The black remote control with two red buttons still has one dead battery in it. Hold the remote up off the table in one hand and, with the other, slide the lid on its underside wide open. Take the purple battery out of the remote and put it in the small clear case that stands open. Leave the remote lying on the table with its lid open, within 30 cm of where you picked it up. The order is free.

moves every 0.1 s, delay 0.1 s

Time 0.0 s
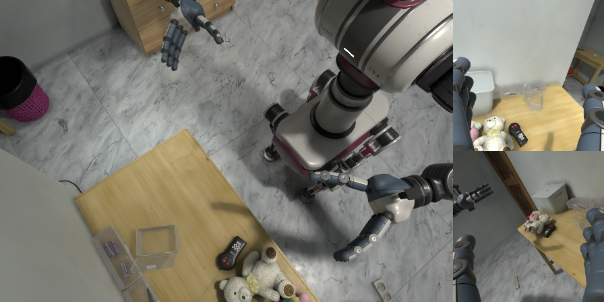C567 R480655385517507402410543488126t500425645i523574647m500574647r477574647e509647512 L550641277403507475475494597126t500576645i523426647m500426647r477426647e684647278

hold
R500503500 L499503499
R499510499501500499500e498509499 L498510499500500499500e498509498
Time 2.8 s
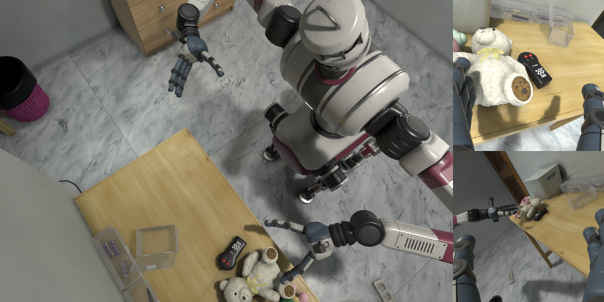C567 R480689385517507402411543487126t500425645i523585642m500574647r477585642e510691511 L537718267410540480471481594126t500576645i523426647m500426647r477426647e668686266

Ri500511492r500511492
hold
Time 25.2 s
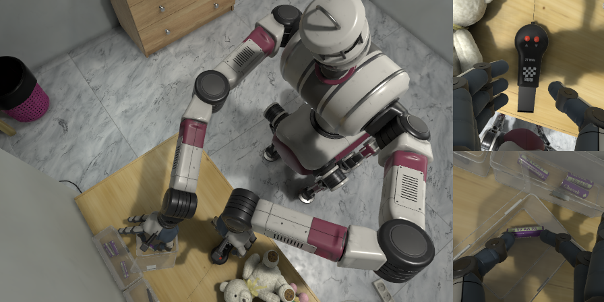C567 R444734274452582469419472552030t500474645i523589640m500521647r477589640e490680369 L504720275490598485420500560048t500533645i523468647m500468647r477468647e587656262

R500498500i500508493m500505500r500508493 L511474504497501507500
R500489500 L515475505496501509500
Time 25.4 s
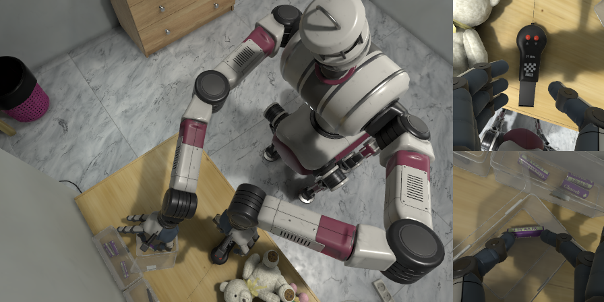C567 R445734274452582469419472552031t500474645i523594637m500523647r477594637e490680369 L506715276486598484420498560048t500533645i523468647m500468647r477468647e590654261

R500477500i500505496m500501500r500505496 L517477506496501510500
R500466501i500504497r500504497 L518481506496501510500e529501492
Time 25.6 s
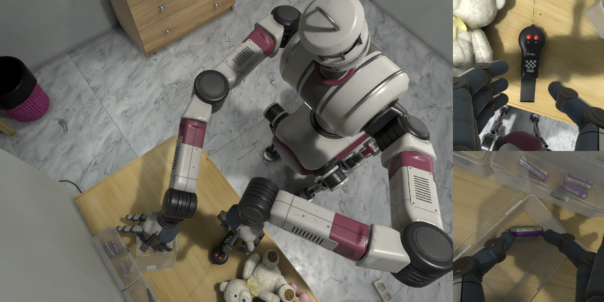C567 R444733274452582469419472552035t500473645i523595636m500526647r477595636e490679369 L509710277479596481421495561048t500533645i523468647m500468647r477468647e595652260

R500461501i500504497r500504497 L517484506496501510500e525509491
R501455503499499499500i500504496r500504496 L517488505497501510500e524513491
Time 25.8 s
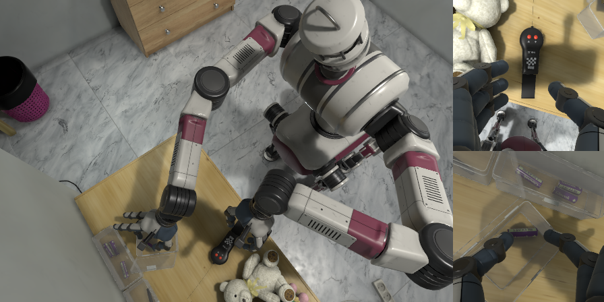C567 R445726274452582469419472552036t500473645i523597634m500526647r477598634e490675370 L513705278472593478422490562048t500533645i523468647m500468647r477468647e602652258

R503451506498498498500i500504496r500504496 L516489505497501510500e524513492
R505453512496497496500 L515490505496501509500e521508495
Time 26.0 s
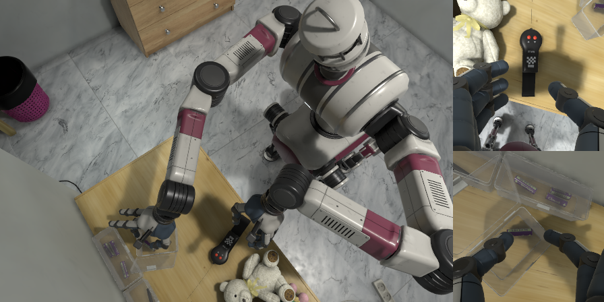C567 R445716274453582469419473552036t500473645i523599633m500526647r477599633e489670371 L516702279465590476423486562048t500533645i523468647m500468647r477468647e607654256

R506460515495495495500i500502498 L514492505497501508500e519505497
R506469518494494494500 L511495504497501507500
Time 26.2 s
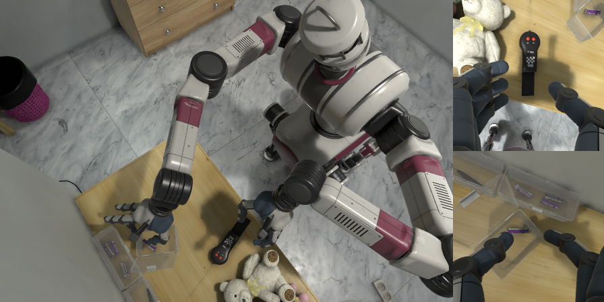C567 R446706277455582465417476551036t500473645i523598633m500526647r477598633e487664375 L519700280458587474425483563048t500533645i523468647m500468647r477468647e612656255

R506474517494494494500 L509497502498501505500
R507478516494495494500i500505495 L506497502499500503500
